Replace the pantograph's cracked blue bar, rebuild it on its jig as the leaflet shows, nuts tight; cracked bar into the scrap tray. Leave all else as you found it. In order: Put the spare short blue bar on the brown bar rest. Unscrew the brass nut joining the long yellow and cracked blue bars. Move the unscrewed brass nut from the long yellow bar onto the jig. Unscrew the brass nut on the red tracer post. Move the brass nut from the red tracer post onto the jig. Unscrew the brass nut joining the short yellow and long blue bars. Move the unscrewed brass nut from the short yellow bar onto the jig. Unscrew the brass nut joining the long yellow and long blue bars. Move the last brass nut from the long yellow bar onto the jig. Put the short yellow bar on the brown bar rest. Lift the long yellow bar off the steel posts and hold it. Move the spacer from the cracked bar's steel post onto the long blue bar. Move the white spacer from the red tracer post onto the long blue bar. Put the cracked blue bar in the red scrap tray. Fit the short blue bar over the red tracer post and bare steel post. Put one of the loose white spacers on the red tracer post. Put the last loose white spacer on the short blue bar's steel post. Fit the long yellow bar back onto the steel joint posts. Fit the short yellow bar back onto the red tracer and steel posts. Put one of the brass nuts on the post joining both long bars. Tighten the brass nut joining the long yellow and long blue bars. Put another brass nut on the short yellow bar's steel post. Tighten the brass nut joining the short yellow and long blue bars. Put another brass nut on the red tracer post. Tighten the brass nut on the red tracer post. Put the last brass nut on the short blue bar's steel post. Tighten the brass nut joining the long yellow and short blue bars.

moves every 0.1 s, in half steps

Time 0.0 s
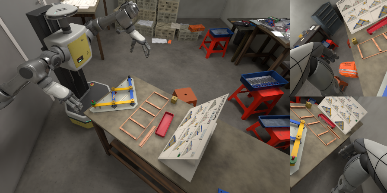C549 R407655371500600500594500466104t509490633i525612635m507613635r489613631e310654378 L493642474500600500406500534103t509510633i525388635m506387635r489387631e470606570

R499498502 L499498504
R499494502 L499496504
R499488504e500490500 L499490502e501492496
R497480503e500480500 L497480501e501482496
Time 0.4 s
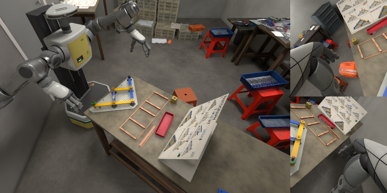C549 R407653371500600500594500466104t509490633i525612635m507613635r489613631e310653378 L494640474500600500406500534103t509510633i525388635m506387635r489387631e470605570

R497470503e500472500 L497470503e501474496
R499462502e500462500 L499462504e501468496
R499454502e502454501 L499454502e499460496
R499446504e503450499 L499448502e497456495
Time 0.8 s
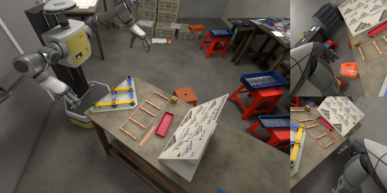C549 R407645371500600500594500465104t509490633i525612635m507613635r489613631e310645378 L493632474500600500406500534103t509510633i525388635m506387635r489387631e470597569

R497448503e503452499 L497450503e499458496
R497452501e500452500 L499452504e501458496
R499452502e500452500 L499452502e501458496
R499452504e502452501 L499454502e499458496
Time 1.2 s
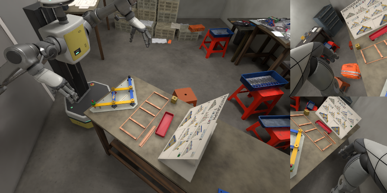C549 R407635371500600500594500465104t509490633i525612635m507613635r489613631e310635378 L493621474500600500406500534103t509510633i525388635m506387635r489387631e470588569

R499458504e500458500 L499460504e501462496
R499458504e500458500 L499458504e501460498
R499454504e500456500 L499454504e501458496
R499452504e500454500 L497452503e499458496
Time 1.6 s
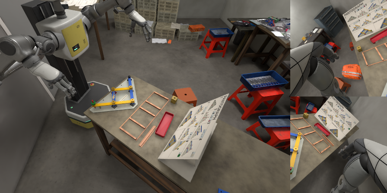C549 R407625371500600500594500466104t509490633i525612635m507613635r489613631e310626378 L493612474500600500406500534103t509510633i525388635m506387635r489387631e469578569

R497456501e500456500 L497456503e499462496
R497462501e500462500 L499462502e501464496
R499460504e500460500 L499460502e501462496
R499454504e502454501 L499456502e501460496
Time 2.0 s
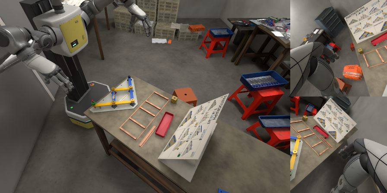C549 R407617371500600500594500466104t509490633i525612635m507613635r489613631e310618378 L493604474500600500406500534103t509510633i525388635m506387635r489387631e469570569

R499452504e500452500 L499454504e501460496
R499456504e500456500 L499458504e501460496
R499458504e500458500 L497458503e501460496
R497456501e500456500 L497456503e501458496
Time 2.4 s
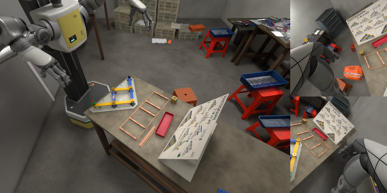C549 R407608371500600500594500466104t509490633i525612635m507613635r489613631e310608378 L493594474500600500406500534103t509510633i525388635m506387635r489387631e469560569

R497452501e500452500 L499452504e501456496
R499450504e500450500 L499450504e499456496
R499454504e502454501 L499454504e499460496
R499458504e500460500 L499460504e501464496
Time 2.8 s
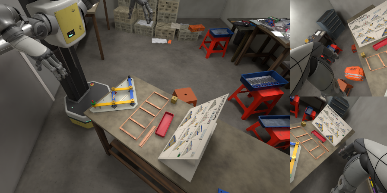C549 R407598371500600500594500465104t509490633i525612635m507613635r489613631e310599378 L493585474500600500406500534103t509510633i525388635m506387635r489387631e469551569

R499460504e500460500 L499462504e501464496
R499460504e500458500 L497460501e501462496
R497464503e500462500 L497464503e503464497
R497472503e498470499 L499472504e503470497
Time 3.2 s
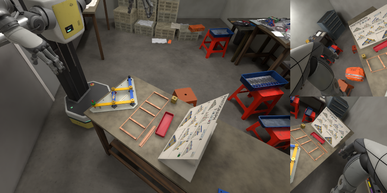C549 R407590371500600500594500466104t509490633i525612635m507613635r489613631e310591378 L493577474500600500406500534103t509510633i525388635m506387635r489387631e470542570

R499482504e500480500 L499484504e503484497
hold
L499496502
hold
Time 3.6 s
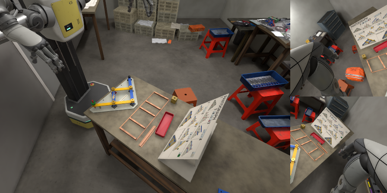C549 R407590371500600500594500466104t509490633i525612635m507613635r489613631e310589378 L494576474500600500406500534103t509510633i525388635m506387635r489387631e470540570

hold
R497496503
hold
B500497501
L499498504 B500492503
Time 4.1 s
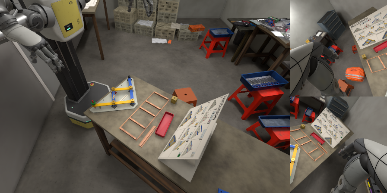C549 R407589371500600500594500466104t509490633i525612635m507613635r489613631e310589378 L493576474500600500406500534103t509510633i525388635m506387635r489387631e470540569

B499486506
B499480508
B499474510
B499469511
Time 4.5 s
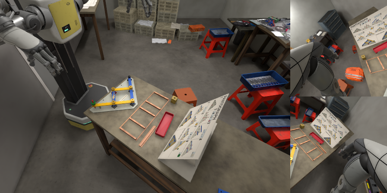C549 R408589365500600500595500468104t509490633i525612635m507613635r489613631e310589370 L492576470500600500405500532103t509510633i525388635m506387635r489387631e466540564

B499464513
B499459516
B498455518
B498451519
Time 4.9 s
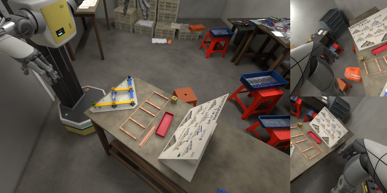C549 R409589353500600500596500471104t509490633i525612635m507613635r489613631e311589352 L489576462500600500404500529103t509510633i525388635m506387635r489387631e458540554

B498448520
B499444521
B499441523
B498438524
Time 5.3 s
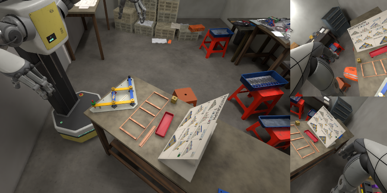C549 R412589334500600500598500478104t509490633i525612635m507613635r489613631e314589329 L484576448500600500402500522103t509510633i525388635m506387635r489387631e448540539

B498436525
B498435525
B498434525
B498433525
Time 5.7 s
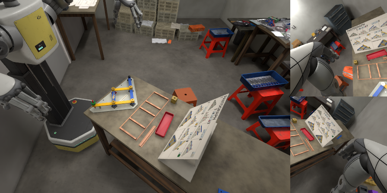C549 R416589313500600500599500486104t509490633i525612635m507613635r489613631e320588301 L479576432500600500401500514103t509510633i525388635m506387635r489387631e437540521

B499434525
B499434526
B498436525
B498437524
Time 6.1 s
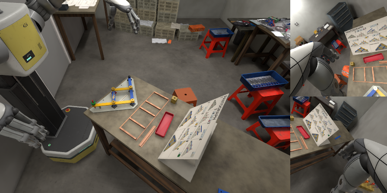C549 R423590293500600500600500493104t509490633i525612635m507613635r489613631e327588273 L477576417500600500400500507103t509510633i525388635m506387635r489387631e427540502

B498440523
B499443522
B499445521
B499450519
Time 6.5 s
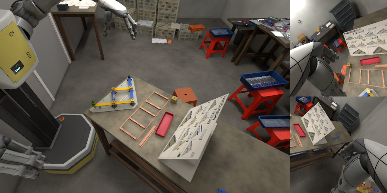C549 R429589275500600500600500500104t509490633i525612635m507613635r489613631e336588250 L475576402500600500400500500103t509510633i525388635m506387635r489387631e420540484

B498453518
B498458517
B499462515
B499468512
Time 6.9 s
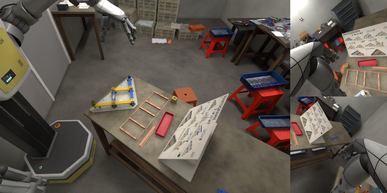C549 R435589263500600500600500505104t509490633i525612635m507613635r489613631e343588232 L474576392500600500400500495103t509510633i525388635m506387635r489387631e416540471

B499473510
B499478509
B499484506
B499490504
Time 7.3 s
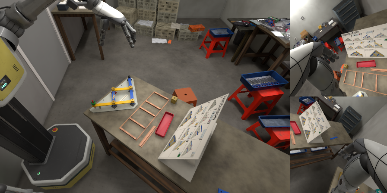C549 R439589256500600500600500508104t509490633i525612635m507613635r489613631e347588223 L475576386500600500400500492103t509510633i525388635m506387635r489387631e414540464

B500496502
B501496504
B503491509
B505483518
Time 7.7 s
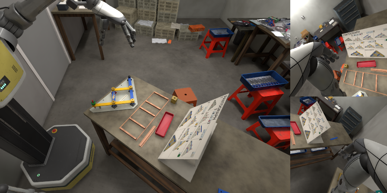C549 R441589257500600500600500509104t509490633i525612635m507613635r489613631e350588221 L475576387500600500400500491103t509510633i525388635m506387635r489387631e413540463

B507475526
B509467532
B512461538
B514456545
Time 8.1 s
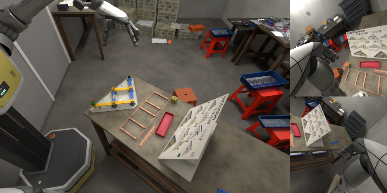C549 R457589255500600500598500518104t509490633i525612635m507613635r489613631e369589212 L478576388500600500402500482103t509510633i525388635m506387635r489387631e410540458

B515451551
B517447556
B519444559
B520440562
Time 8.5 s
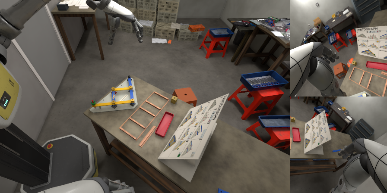C549 R484589259500600500594500534104t509490633i525612635m507613635r489613631e405588202 L484576394500600500406500466103t509510633i525388635m506387635r489387631e405540451

B520438563
B520437565
B520438565
B520439564
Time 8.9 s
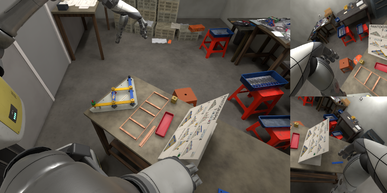C549 R515590267500600500586500551104t509490633i525612635m507613635r489613631e448588197 L489576400500600500414500449103t509510633i525388635m506387635r489387631e400540442

B520440562
B519443559
B517446555
B515451551
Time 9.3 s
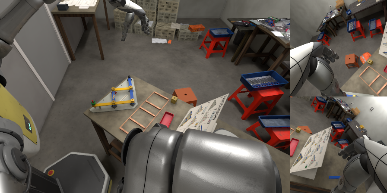C549 R542590282500600500575500566104t509490633i525612635m507613635r489613631e489588200 L493576407500600500425500434103t509510633i525388635m506387635r489387631e398540433

B514456546
B512462540
B509468532
B507475525
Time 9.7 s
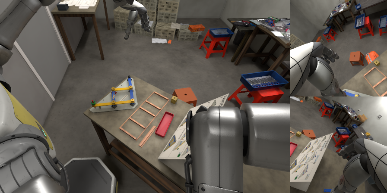C549 R559590294500600500567500574104t509490633i525612635m507613635r489613631e515588206 L495576412500600500433500426103t509510633i525388635m506387635r489387631e397540426

B505482518
B503490511
hold
hold
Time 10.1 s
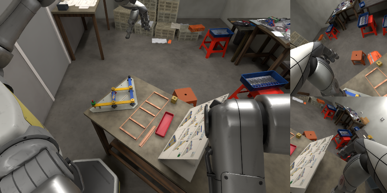C549 R564589298500600500564500577104t509490633i525612635m507613635r489613631e523588209 L495576414500600500436500423103t509510633i525388635m506387635r489387631e397540424

hold
hold
hold
hold
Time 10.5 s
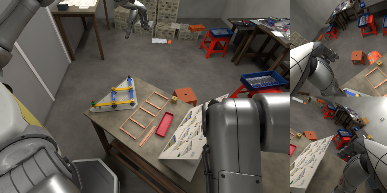C549 R563589298500600500564500577104t509490633i525612635m507613635r489613631e523589209 L495576414500600500436500423103t509510633i525388635m506387635r489387631e397540424

hold
hold
hold
R496498499i499500500m500496500
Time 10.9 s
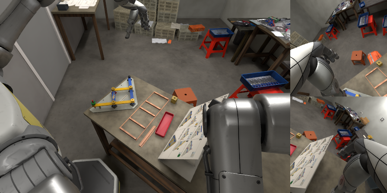C549 R563589298500600500564500577104t509490633i525612635m507613635r489613631e523588209 L495576414500600500436500423103t509510633i525388635m506387635r489387631e397540424

Ri497500500m499475496r499483501
Ri494500500m499446477r499454491
Ri493500499m500443458r500434460
Rm501465454r501451443
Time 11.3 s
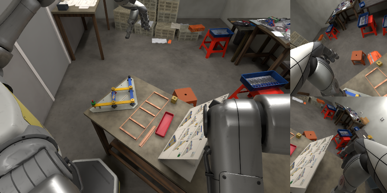C549 R563590298500600500564500577080t509490633i519612635m505560613r488564620e523589209 L495576414500600500436500423103t509510633i525388635m506387635r489387631e397540424

Rm501487472r502479453
Rm501497489
Rm500499494r501500493
hold
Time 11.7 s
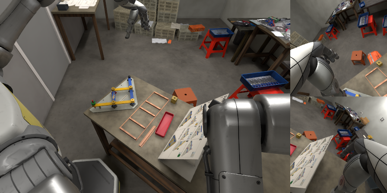C549 R563589298500600500564500577074t509490633i517612634m507547584r490543573e523589209 L495576414500600500436500423103t509510633i525388635m506387635r489387631e397540424

hold
hold
hold
R508504494500498500500t501504501i500492502
R523514487500496500500t501508501i499489502
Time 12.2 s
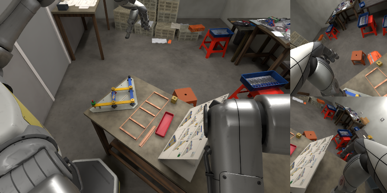C549 R564590297500600500564500577072t509491633i517611634m506547581r490543571e523589209 L495576414500600500436500423103t509510633i525388635m506387635r489387631e397540424

R542526476500492500500t502510500i500487501
R560536467500488500500t502510500i500488499
R572546463500488500500t502510500i500490496
R577548460501486498500t502510497i500490493
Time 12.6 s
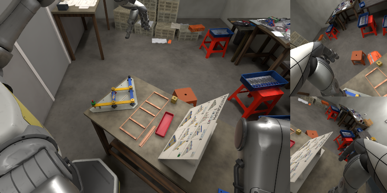C549 R577598291499600500558501582051t511504634i517593634m506547581r490543571e523595208 L495576414500600500436500423103t509510633i525388635m506387635r489387631e397540424

R577548459501486498500t503511493i500491491
R577548459499486497500t503510490i500491492
R577548459499486497500t502510491i500491495
R577550459499486497500t502509495i501490498
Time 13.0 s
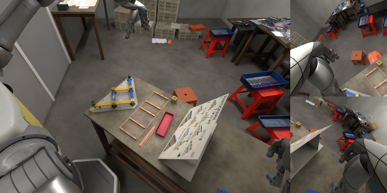C549 R594609282499600500548500587030t514518624i517581624m506547581r490543571e524599210 L495576414500600500436500423103t509510633i525388635m506387635r489387631e397540424

R574556462501488498500t501508498i500497499
R569562464501488498500i500497500
R556572470499490497500t501504500i500498500
R544584477499492497500t498495502i500497499
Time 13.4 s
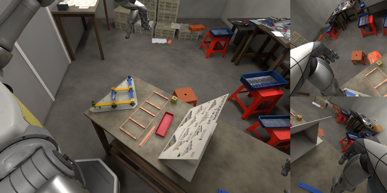C549 R608621275499600501541500591021t515525622i517576624m507547581r490543571e527601216 L495576414500600500436500423103t509510633i525388635m506387635r489387631e397540424

R531592483499494497500t500507498i502487496m500500497r500500498
R518596489t500503499i500499500m500499500r499500500
R506600494t501510497i501495499m500500499r500500499
R499602497t500499500i499506502m500500502r500500501
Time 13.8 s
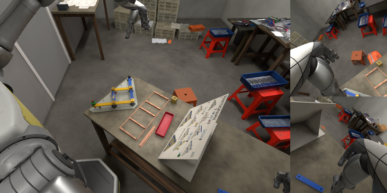C549 R615644272499600500538500593013t516529622i518570622m507547579r489543571e527611219 L495576414500600500436500423103t509510633i525388635m506387635r489387631e397540424

R496596499501500498500
R496586501m500500501
R496564501
R497538501
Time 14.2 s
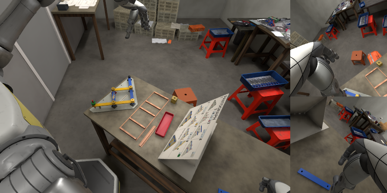C549 R615663272500600500538500593017t516527622i518574624m507547580r489543571e525621221 L495576414500600500436500423103t509510633i525388635m506387635r489387631e397540424

R496516499
R496502499
hold
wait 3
R496496501
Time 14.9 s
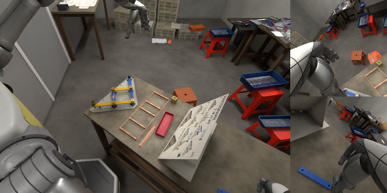C549 R615666272500600500538500593017t516527622i518574624m507547580r489543571e525622221 L495576414500600500436500423103t509510633i525388635m506387635r489387631e397540424

R494494500
hold
hold
hold
